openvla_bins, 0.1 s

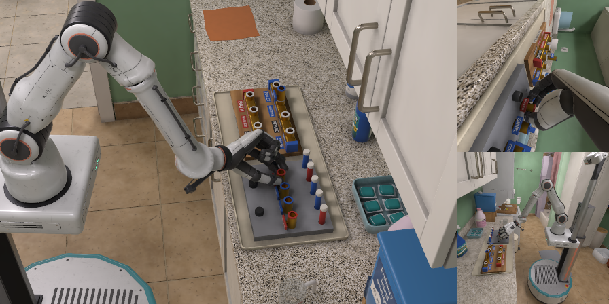R 134 59 1771, 82 47 32, 13 -70 70, 21, tips 21 45 176, 34 88 178, 9 87 178, -14 57 94, -30 56 85. Camera 1352, 0 -71 -71

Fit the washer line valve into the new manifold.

128 128 128 128 128 128 36 128 125 128 128 126 128 128 132 128 128 128 128 128 128 128
